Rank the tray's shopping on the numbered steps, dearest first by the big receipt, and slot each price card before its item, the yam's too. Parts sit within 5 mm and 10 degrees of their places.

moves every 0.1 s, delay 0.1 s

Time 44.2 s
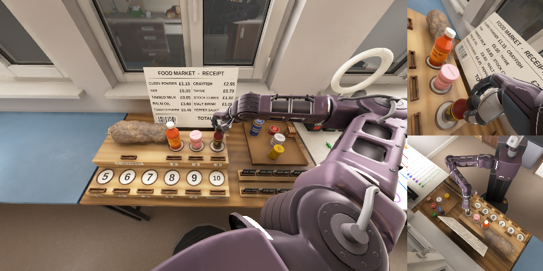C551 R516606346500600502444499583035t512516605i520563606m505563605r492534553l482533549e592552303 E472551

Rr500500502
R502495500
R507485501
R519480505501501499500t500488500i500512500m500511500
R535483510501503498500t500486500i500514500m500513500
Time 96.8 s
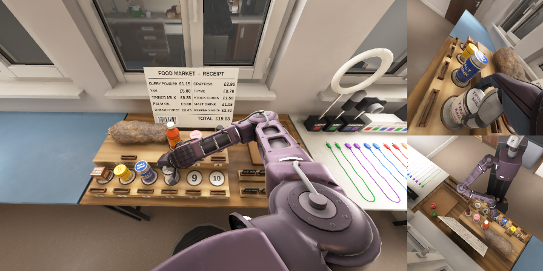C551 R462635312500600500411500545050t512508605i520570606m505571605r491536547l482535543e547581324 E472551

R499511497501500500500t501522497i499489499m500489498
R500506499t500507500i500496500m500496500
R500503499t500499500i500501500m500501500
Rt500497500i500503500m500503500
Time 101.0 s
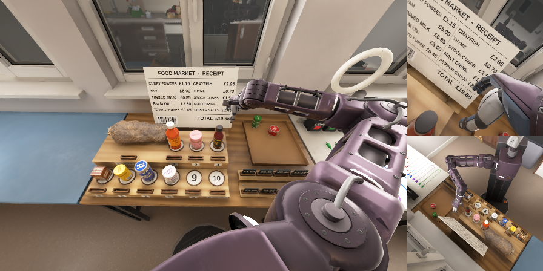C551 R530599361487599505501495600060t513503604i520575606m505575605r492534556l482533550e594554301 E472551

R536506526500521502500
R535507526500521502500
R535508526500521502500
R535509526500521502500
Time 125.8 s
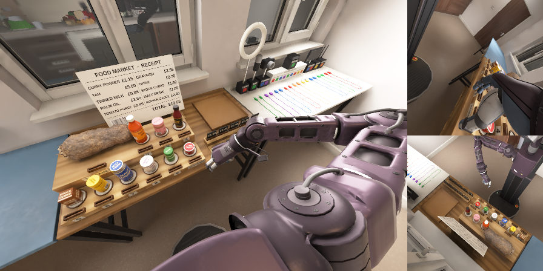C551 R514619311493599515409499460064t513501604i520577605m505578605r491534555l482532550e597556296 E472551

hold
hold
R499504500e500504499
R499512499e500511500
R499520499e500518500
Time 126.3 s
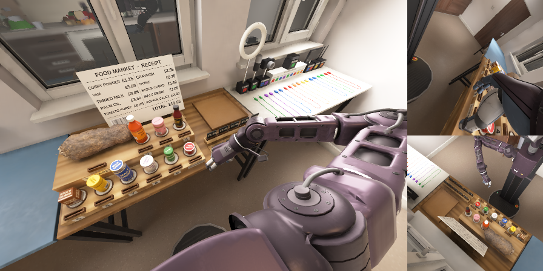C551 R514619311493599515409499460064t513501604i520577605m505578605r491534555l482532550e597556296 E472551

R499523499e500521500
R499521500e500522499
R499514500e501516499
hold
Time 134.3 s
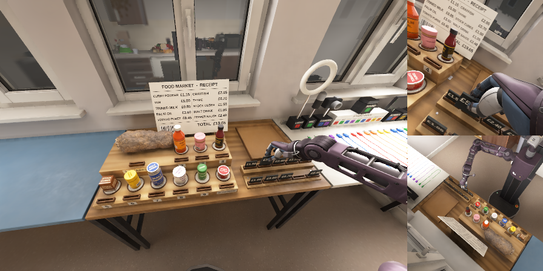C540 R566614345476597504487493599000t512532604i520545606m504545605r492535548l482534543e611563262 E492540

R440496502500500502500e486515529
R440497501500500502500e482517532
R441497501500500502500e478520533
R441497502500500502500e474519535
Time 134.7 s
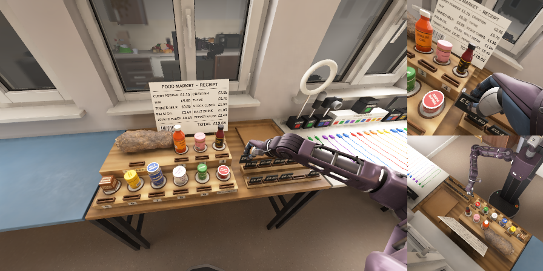C540 R543612346473596503488493599000t512532604i520545606m504545605r492536547l482535543e606569274 E492540

R440497501e470518536
R440497501500500502500
R440496501
R441497501500500502500
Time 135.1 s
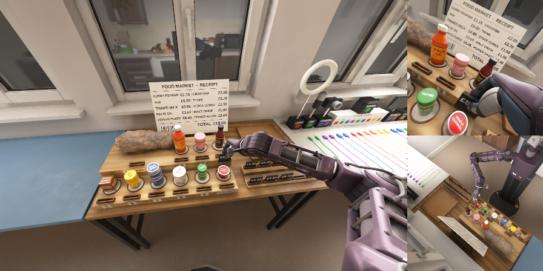C540 R520611347471596503488493599000t512532604i520545606m504545605r492536547l482535543e594576288 E492540

R441497501
R441497501500500502500e455504530
R440496501500500502500e454490531
R441496501e453483529
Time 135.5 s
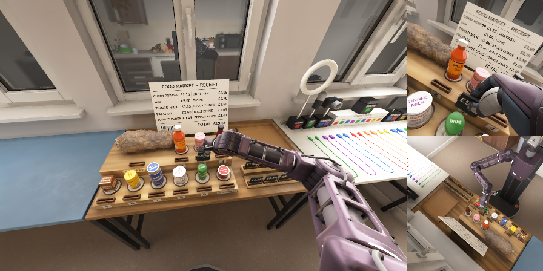C540 R497610348469595503488493599000t512532604i520545606m504545605r492536547l482535543e577581301 E492540

R441496501500500502500e452482525
R441496501e448485521
R441497501500500502500e447484517
R442497501500500502500e447488512
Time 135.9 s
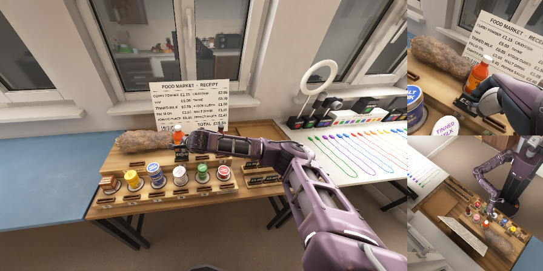C540 R474609349467594503488493599000t512532604i520545606m504545605r492536547l482535543e558574311 E492540

R441497501
R441498500500500502500
R441499500
R442500500e442495494
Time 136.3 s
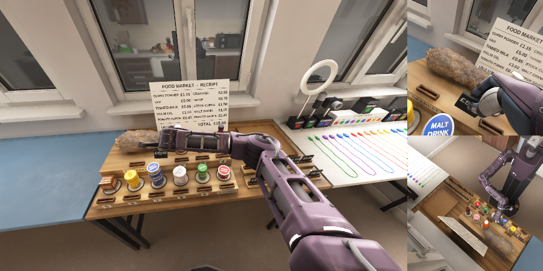C540 R451608350465594502488494599000t512532604i520545606m504545605r492536547l482535543e536571315 E492540

R446501500e446489491
R452503500501500501500e450489489
R464506500
R478510500
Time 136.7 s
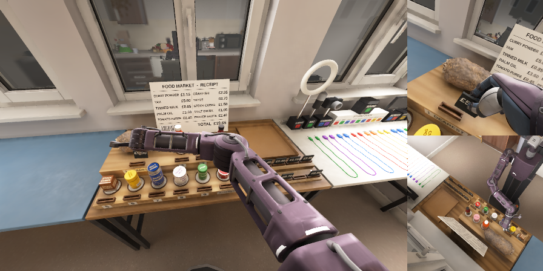C540 R429609350464593502489493599000t512532604i520545606m504545605r492536547l482535543e515568311 E492540

R491510500
hold
hold
R500500499
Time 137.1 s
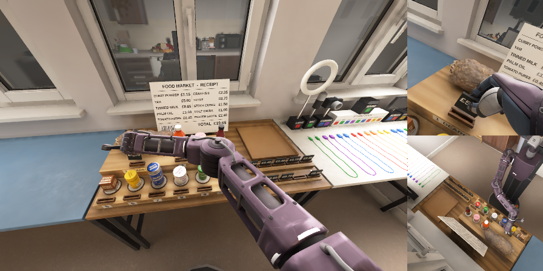C540 R424612351464593502489493599000t512532604i520545606m504545605r492536547l482535543e508570309 E492540

hold
hold
R499503498500502501500
R499507496501503501500
R499509496
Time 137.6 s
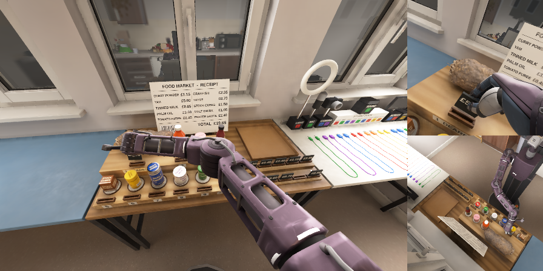C540 R423612351463593503489493599000t512532604i520545606m504545605r492536547l482535543e508570309 E492540

R499509498
R500510499t503515494i498491496
R501510499
R502506499
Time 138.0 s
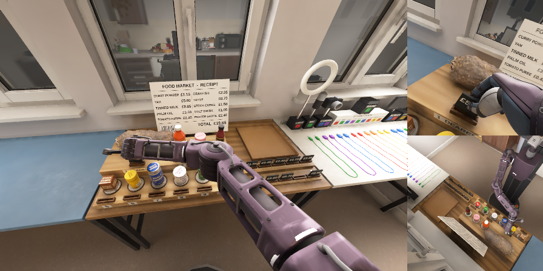C540 R423616350463593504491492599000t512532604i520544606m504545605r492536547l482535543e508573308 E492540

R503503500
R500503499501500495500
R497505498501500490500
R494506498502500488500
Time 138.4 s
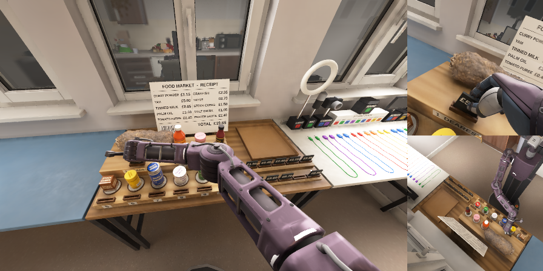C540 R424619350465593504491492599000t513532604i521544605m504545605r492536547l482535543e507574307 E492540

R494505499502501490500
R496503499501500494500
hold
hold
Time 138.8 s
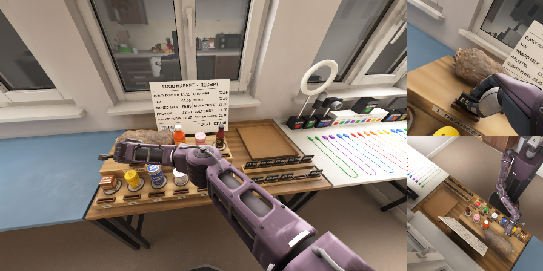C540 R422621350477597506490491599000t513532604i521544605m504545605r492536547l482535543e500572304 E492540

hold
R500500499t501508498i498496499m500497499
R500499499t499500500i500499500m500499500
Rt500498500i500502500m500502500
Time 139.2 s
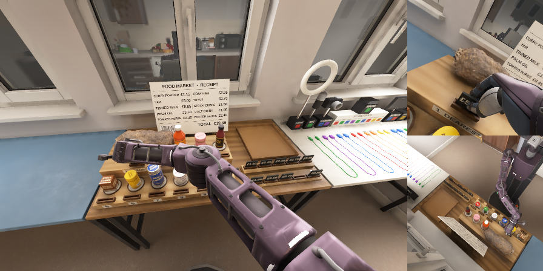C540 R422621350478597506490492599001t513531604i521545606m504545605r492536547l482535543e500572304 E492540

R500497499t500496500i501504500m500504500
R501488499t500496500i500505500m500505500
R503478499t500501500i500500499m500500499
R515473498t500495500i499508500m500507500r500500501l501498502e520483514
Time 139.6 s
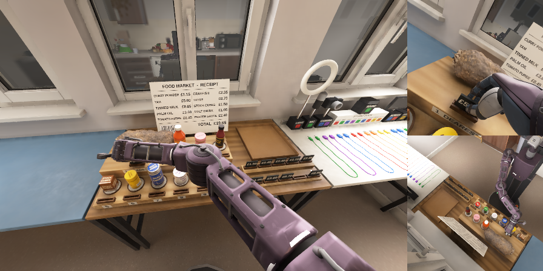C540 R423618350478597506490492599009t513527605i521549606m504549606r492536547l482535543e500571304 E492540

R530474497m500507500r500498505l500499502e536484520
R546480496m501507500l500498505e551489523
R555488496500500499500i499503500r500499503l500499504e557487521
R559495495500500498500t500499500r500500502l500500502e558478517
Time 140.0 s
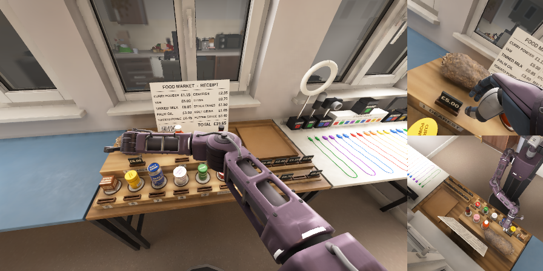C540 R435610349478597507490491599020t513523605i521555606m505555605r492534552l482533546e512567311 E492540

R560500495499500497500r500500502l501500501e557478512
R560503494499500497500l501500501
R560506494499500496500r500500502
R560506495500500496500r500500502l500500502
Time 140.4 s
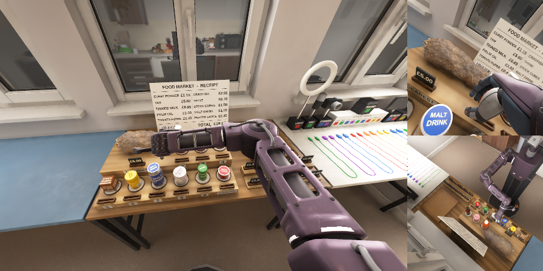C540 R459610347480598507490491599021t513523605i520556605m505556605r492534554l482533548e535560316 E492540

R560508495500500496500e554499495
R559508495500500497500e553497491
R559508495500500497500
R558506495500500497500
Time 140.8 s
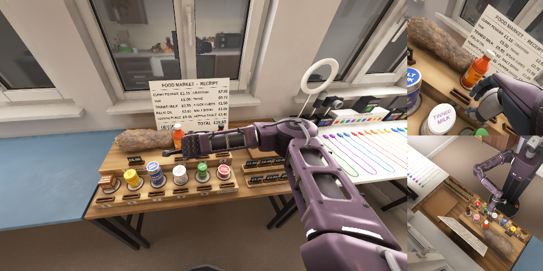C541 R482611345485599507489491599021t513523605i520556605m505556605r492534555l482533550e556558314 E492540

R558509494499500496500
R557508495499500496500e549499476
R558508495500500496500e548498472
R557508495500500497500e545497469
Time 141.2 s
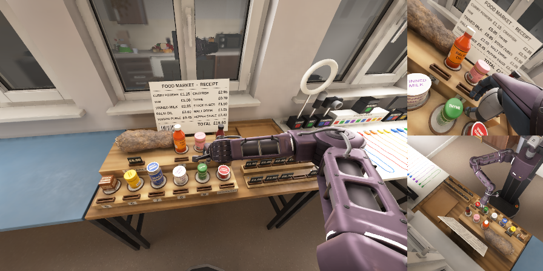C540 R505615344489599506489492599021t513523605i520556605m505556605r492534555l482533550e576559306 E492540

R558508495500500497500e544499465
R558508495500500497500e542497462
R558508495500500497500
R558507495500500497500
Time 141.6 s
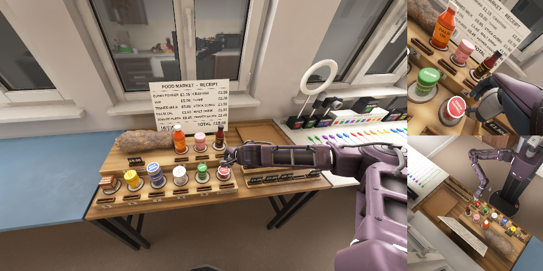C540 R529619342493600507489492599021t513523605i520556605m505556605r492534555l482533550e593559293 E492540

R558508495500500497500
R558509495500500497500
R557510495500500497500
R557510495500500497500
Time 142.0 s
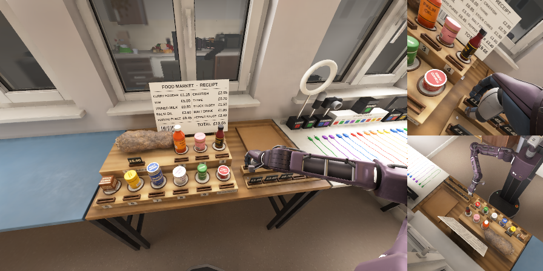C540 R552622340496600507488493599021t513523605i520556605m505556605r492534555l482533550e606559276 E492540

R555511496
R550512496
R541513497500500499500
R528514498
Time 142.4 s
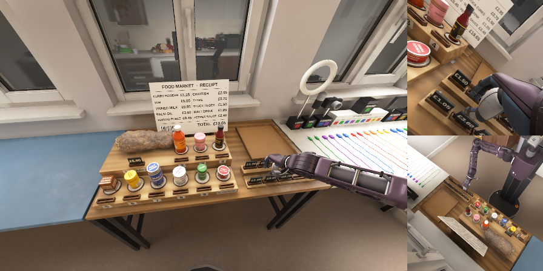C540 R573627339498600507488493599021t513523605i520556605m505556605r492534555l482533550e612559262 E492540

R515513499
R505509499
hold
hold
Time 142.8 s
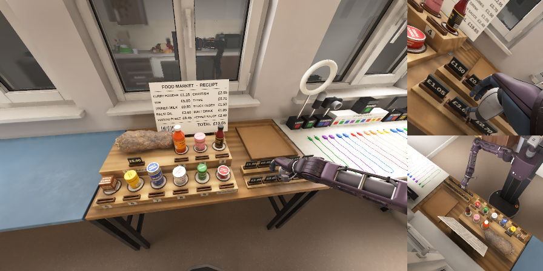C540 R579632338499600507488493599021t513523605i520556605m505556605r492534555l482533550e612560259 E492540

hold
R498509501
R498518502t500505500i500494500m500495500
R498522502
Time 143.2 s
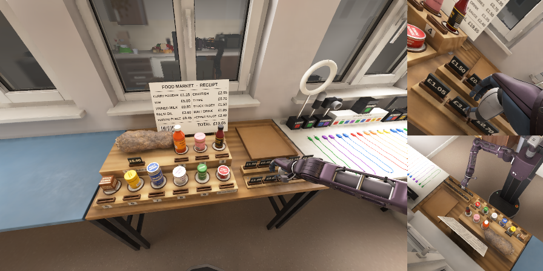C540 R579634339499600507488493599021t513523605i520556605m505556605r492534555l482533550e612560260 E492540

R499518501t500505500i500494500
R499511499t500505500i500494500m500495500
Rt500505500i500494500m500495500
Rt500505500i500494500m500495500
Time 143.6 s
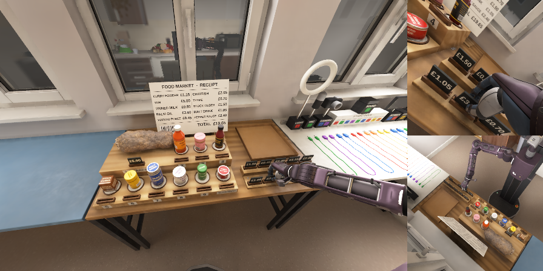C540 R579640339499600507488493599008t513529605i520548606m505550605r492534555l482533550e611562263 E492540

R499499500t500505500i500494500m500495500
Rt500500499i500498499m500495500
Rt500504498i499496498m500499499
Rt501511496i498495498m500498498r500500499l500500499
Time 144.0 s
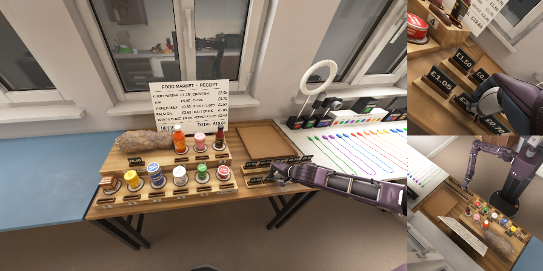C540 R579640339499600507488493599003t513529605i520544606m505545606r492534555l482533550e611562264 E492540

R499493500t502519493i498494497m499497497r500500497l501500498
R499481500t502520493m499495497
R498468500l501500498
R494459500t502517494i499494497r500500498l501500498
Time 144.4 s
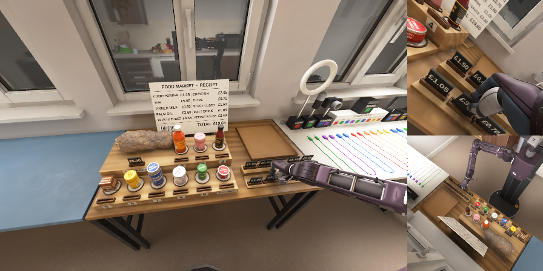C540 R579635339499600507488493599000t512531605i519543606m505545604r492534553l483533548e611561262 E492540

R483457502r500500498
R467462505
R453470508500500501500r500500498l500500498
R445478509500500502500e489494534
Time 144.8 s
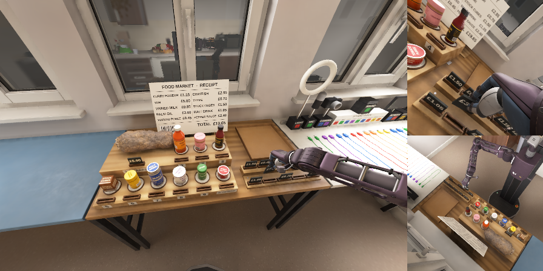C540 R571620341499600507488493599000t511531605i520542605m505545604r492534551l483533547e612559261 E492540

R441483510500500503500e485493540
R440486510500500503500t504517494i498495498m500494497r500500498l500501498e479492543
R439489510499500503500
R439491510499500503500
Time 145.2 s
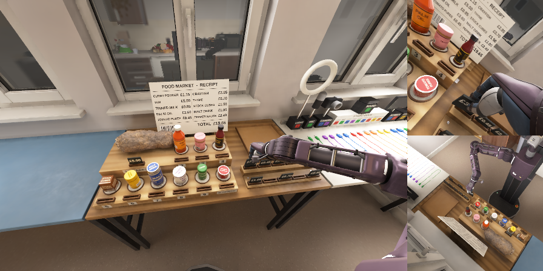C540 R548613344495600507488493599000t512531605i520542605m505545604r492534549l482533544e606556275 E492540

R439493510500500503500
R439493510500500503500i499495498r499501499l500501499e464497541
R439493509500500504500e460496539
R439494509500500504500e458498536
